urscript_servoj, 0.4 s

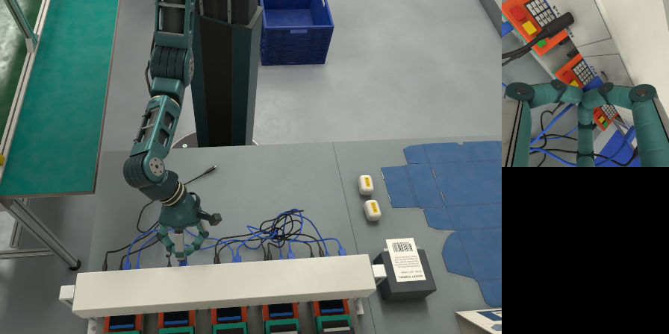R joints -13 32 59 36 -85 37, 615 207 173, 55 23 -80, 71 -64 30, 2, tips 0 -12 138, 4 2 134, -9 5 136. Torso joints 826. Base. Camera 868 428 1086, -50 -15 -85, -35 94 4
servoj([-0.2314, 0.5561, 1.0310, 0.6216, -1.4853, 0.6530])
rq_move(252)
set_thumb([0.000, -0.012, 0.138])
set_index([0.004, 0.002, 0.134])
set_middle([-0.009, 0.005, 0.136])
set_torso([0.826])
set_base([0.000, 0.000, 0.0000])

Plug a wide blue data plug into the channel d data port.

servoj([-0.2267, 0.5156, 1.1056, 0.6212, -1.5075, 0.6636])
rq_move(255)
set_thumb([0.000, -0.003, 0.131])
set_index([-0.001, 0.000, 0.129])
set_middle([0.003, -0.001, 0.128])
set_base([0.000, 0.000, 0.0004])
